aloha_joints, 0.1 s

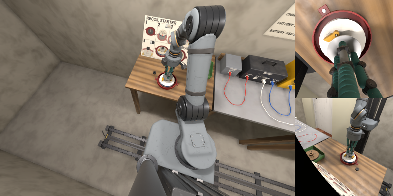R joints -21 -1 32 112 -11 43 -92, 529 186 891, 0 0 -100, 98 22 0, 24. Torso joints 749. Base. Camera -1 186 1561, 41 13 -90, 29 -96 0
[-0.370, -0.011, 0.553, 1.946, -0.196, 0.749, -1.600, 0.19, 0.749, 0.000, 0.000, 0.000]

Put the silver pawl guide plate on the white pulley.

[-0.369, -0.011, 0.559, 1.947, -0.193, 0.742, -1.599, 0.00, 0.749, 0.000, 0.000, 0.000]
